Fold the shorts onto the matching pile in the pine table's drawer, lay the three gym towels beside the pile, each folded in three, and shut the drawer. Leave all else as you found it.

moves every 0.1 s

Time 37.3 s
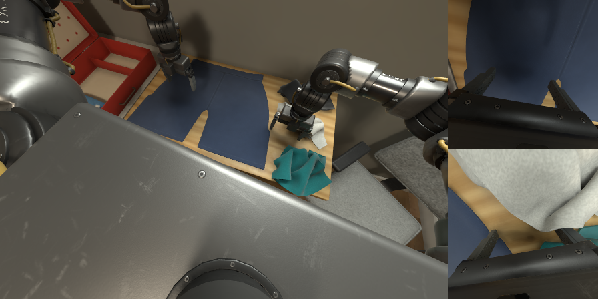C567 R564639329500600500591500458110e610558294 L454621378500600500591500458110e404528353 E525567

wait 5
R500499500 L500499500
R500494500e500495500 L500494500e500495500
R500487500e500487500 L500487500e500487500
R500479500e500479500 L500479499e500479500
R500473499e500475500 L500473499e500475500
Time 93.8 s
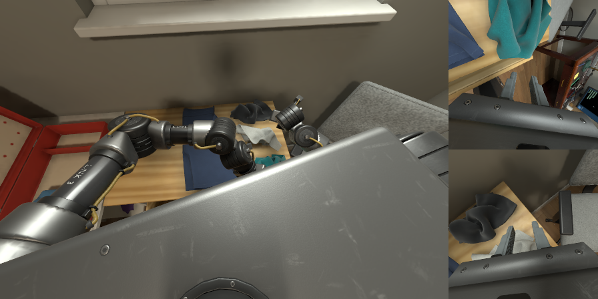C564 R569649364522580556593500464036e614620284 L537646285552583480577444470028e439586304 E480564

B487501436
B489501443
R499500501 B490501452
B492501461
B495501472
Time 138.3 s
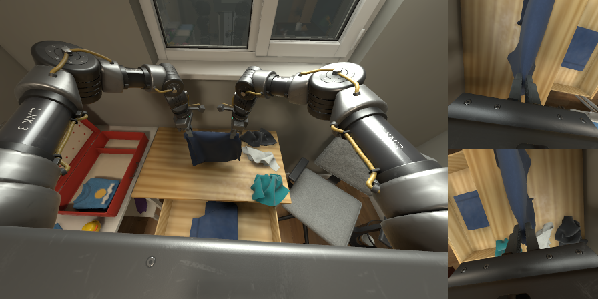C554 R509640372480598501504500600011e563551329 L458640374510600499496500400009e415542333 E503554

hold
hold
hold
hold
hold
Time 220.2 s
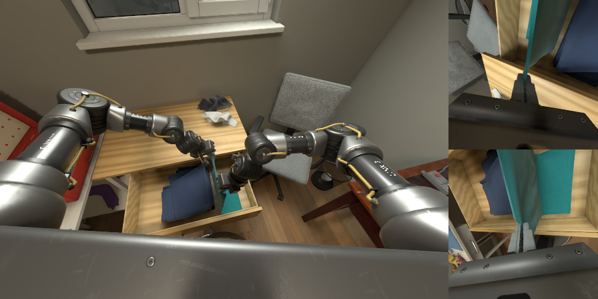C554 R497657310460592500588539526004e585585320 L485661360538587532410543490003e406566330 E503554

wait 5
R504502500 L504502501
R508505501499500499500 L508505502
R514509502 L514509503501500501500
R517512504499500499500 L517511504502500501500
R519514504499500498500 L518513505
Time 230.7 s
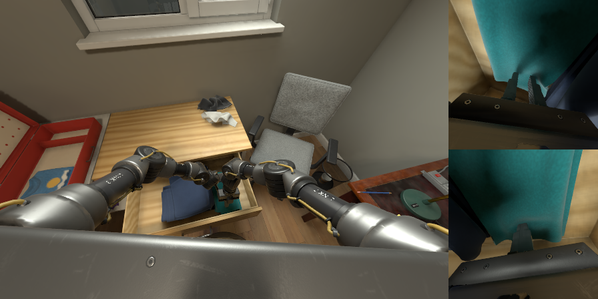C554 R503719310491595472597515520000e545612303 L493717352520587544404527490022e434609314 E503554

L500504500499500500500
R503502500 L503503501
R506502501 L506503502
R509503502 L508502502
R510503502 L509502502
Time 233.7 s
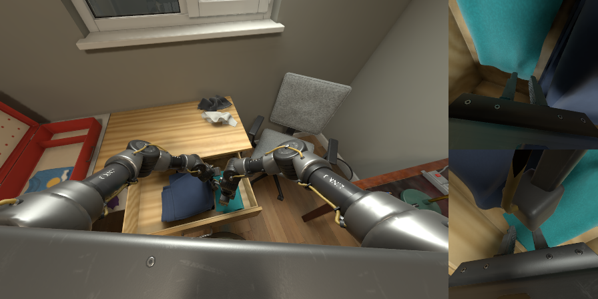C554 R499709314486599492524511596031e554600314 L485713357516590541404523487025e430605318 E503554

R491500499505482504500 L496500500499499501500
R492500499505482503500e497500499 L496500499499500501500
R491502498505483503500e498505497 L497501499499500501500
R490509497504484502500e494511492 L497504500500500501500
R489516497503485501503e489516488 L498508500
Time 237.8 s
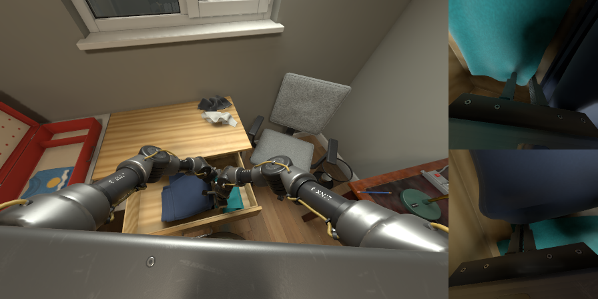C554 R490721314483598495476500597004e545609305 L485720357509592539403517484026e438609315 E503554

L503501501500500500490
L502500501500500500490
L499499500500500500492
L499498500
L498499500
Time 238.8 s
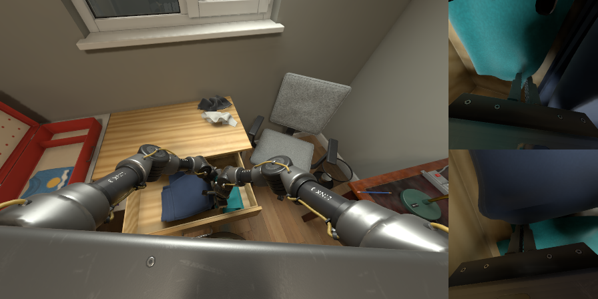C554 R490721314483598495476501597004e545609305 L485718357509591539403517484009e437608316 E503554

L499500500500500500495
L500500500500500500495
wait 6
L500501501
hold
hold
R502500502 L501499501
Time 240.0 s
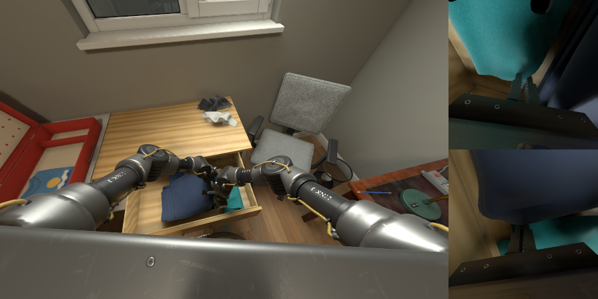C554 R490721314483598495476501597004e545609305 L486718357509591539403517484009e437608316 E503554

R504497502 L503496501
R506493502 L504493502
R507489501 L505491501
R506486500 L505490501
R507486500 L505489501
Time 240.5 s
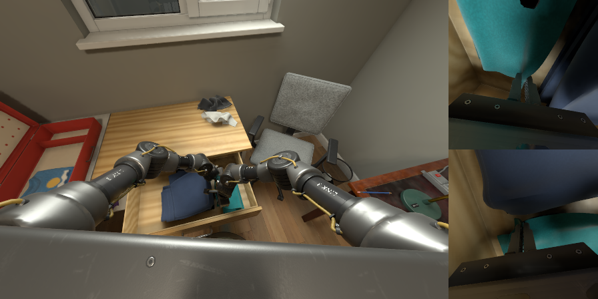C554 R493716315483599496476500597004e550607308 L488714357509591539403517484009e437606317 E503554

R507486500 L505489502
R507487501 L505490501
R505489501 L505492500
R504493500 L503494501
R502496500
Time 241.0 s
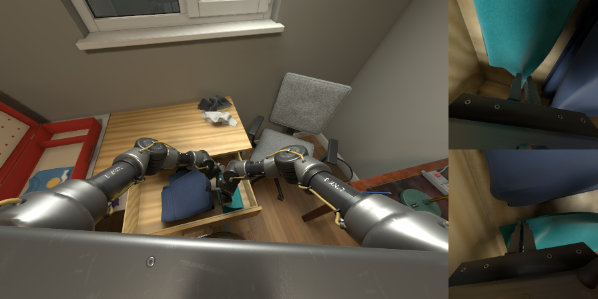C554 R496710315483599496476500597004e556603312 L490710358509591539403517484009e437603319 E503554

L501499500
hold
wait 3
L499502500
L497505499
L495509499
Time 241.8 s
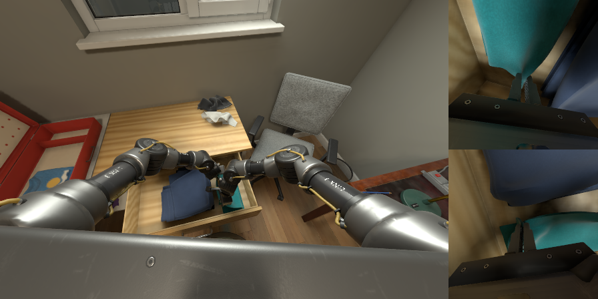C554 R496710315483599496476500597004e556603312 L490710358509591539403517484009e437604318 E503554

L493512498
L493513498
L493512498
L494509499
L496507499500500500510
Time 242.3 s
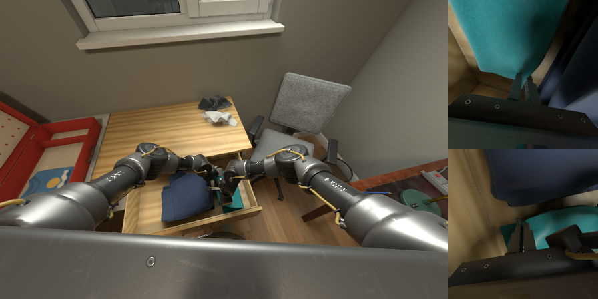C554 R496710315483599496476500597004e556603312 L486716357509591539403517484009e437607316 E503554

L497504499500500500508
L497502499
hold
hold
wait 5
L500499500
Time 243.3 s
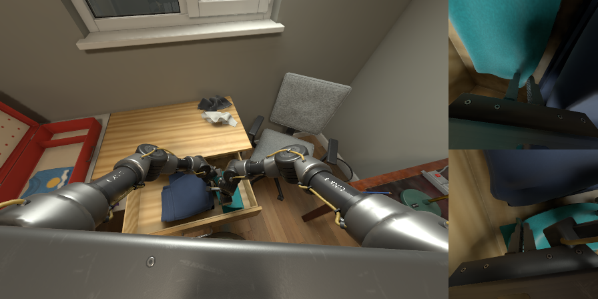C554 R496710315483599496476500597004e556603312 L485718357509591539403517484017e436608315 E503554

hold
hold
hold
L501498500500500500494
L502496500500500500491
L502496500
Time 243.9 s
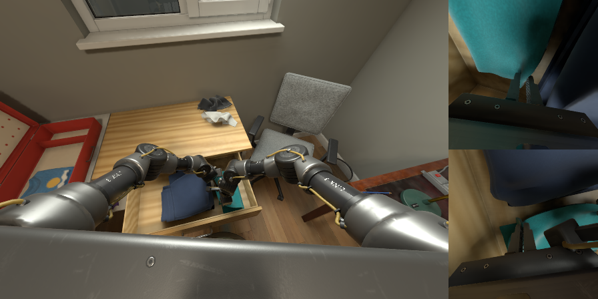C554 R496710315483599496476500597004e556603312 L485716357509591540403517484011e436607316 E503554

L502496500500500500494
L502496500500500500494
L502497500500500500495
L501498500500500500495
L501498501500500500495
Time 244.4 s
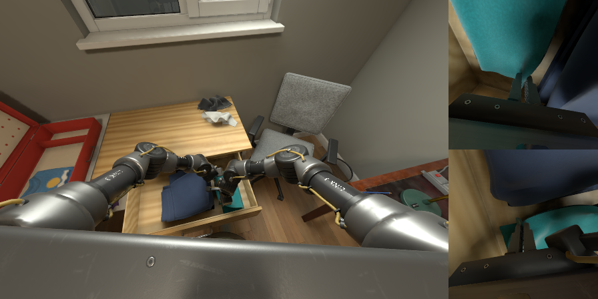C554 R496710315483599496476500597004e556603312 L486715357510591539403517484009e436606317 E503554

L503494501
L506489501
L508484502
L508484502e503489508
L506490501
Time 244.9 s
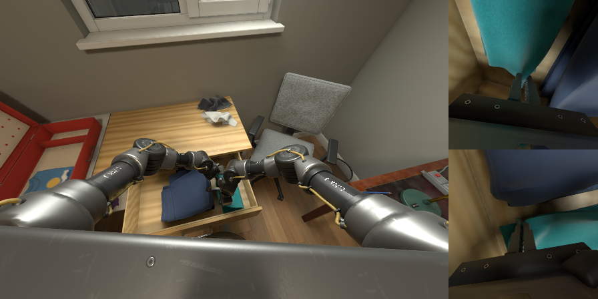C554 R496710315483599496476500597004e556603312 L489709357510591540403517484009e436603319 E503554

L503496501
hold
hold
hold
R503496500 L502498500500501499500
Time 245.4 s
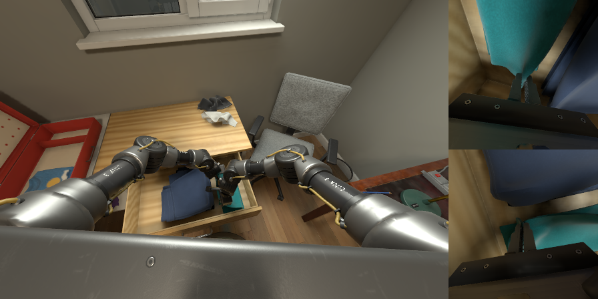C554 R496710315483599496476500597004e556603312 L490708358510591539403517484009e437602320 E503554

R506492500 L504495500500501498500
R509487500500500501500 L507492500500501497500
R512484500 L510490501500501496500
R513483501499500501500 L512489501500502496500
R514483502 L512488501500502496500
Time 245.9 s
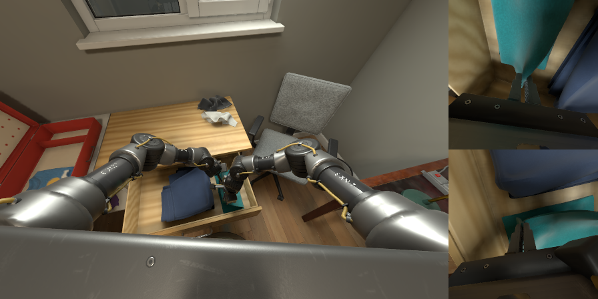C554 R501703315482598495476500597004e564599315 L495704358516591539404523486009e435600321 E503554

R515484501 L512489501500502496500
R515484501 L513489501500501495500
R516485501499500501500 L514488501500501496500
R516485502 L515488502500501497500
R518485502 L516487502500501497500
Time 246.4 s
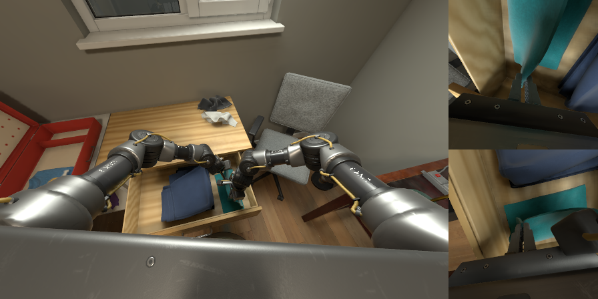C554 R510695316481598495476500597004e574594318 L502698359523589539405529488009e435598322 E503554

R518485501 L517487502500501497500
R519486501 L517487502500501498500
R518489501 L517490501500501498500
R519493502 L517493502500501497500
R520496503 L518496502
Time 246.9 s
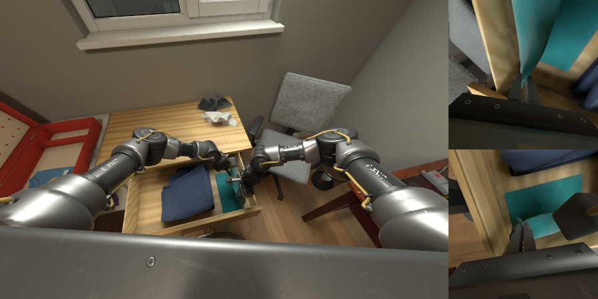C554 R518689317481598495476500597004e584589318 L510693360527588538406533490009e438596323 E503554

R521500503 L518499503500501497500
R521502503 L517501502
R518504502 L514503502501501498500
R513504501 L510503501501500498500
L505502501
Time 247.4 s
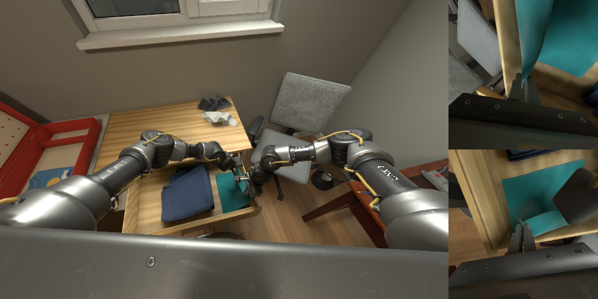C554 R528690318481598495476501597004e593588316 L518693361531587538408537491009e444597322 E503554

L501500501
R500500500
hold
hold
R500500500
R497503500 L497501499
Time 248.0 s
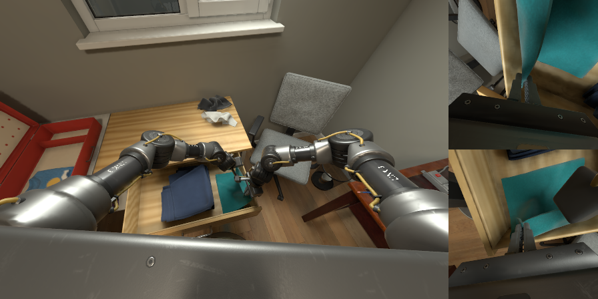C554 R528690318481598495476501597004e593588316 L518693361531587539408537491009e444598322 E503554

R493506499500500501500 L493503499
R489510498 L489505498
R486513498500500501500 L487507498
R485515497499500501500 L486509497500500501500
R485514496498500500500 L485511496
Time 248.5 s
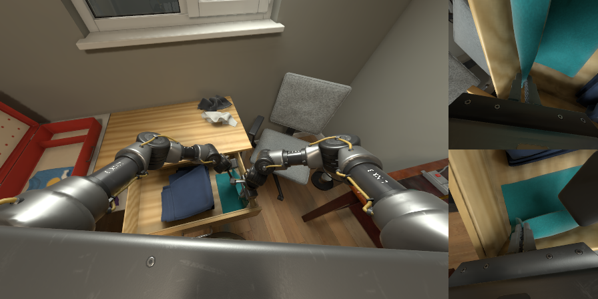C554 R522697317480598494476501597004e588593315 L512697360531587539407536491009e440599321 E503554

R484513496e480508500 L486511496e493502499
R484513496 L485512496499500501500
R484513496499500500500 L484512497
R485514496498500500500 L484513496500499501500
R485514496 L485512496500499501500
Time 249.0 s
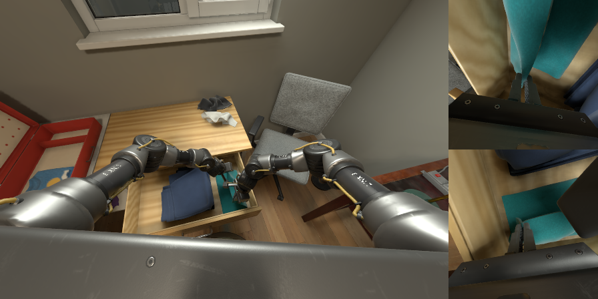C554 R514704315480598491476504597004e578599314 L504704358529588538407535490009e436601320 E503554

R484513496499500499500 L485512496500500502500
R483513495498500499500 L484513496499500502500
R484513496 L484513496499499502500
R484513497499500500500 L484512496500499502500
R484513496499500500500 L484512496500499502500
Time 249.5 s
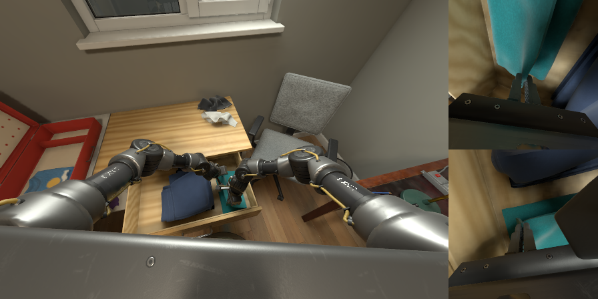C554 R506711313481597489476506597004e568604312 L496710356526589538406532489009e433604318 E503554

R485512496499500500500 L484513496499499502500
R485511496498500499500 L483513496499499503500
R487509497 L486510497
R490506498 L490507498
L495504498500500501500
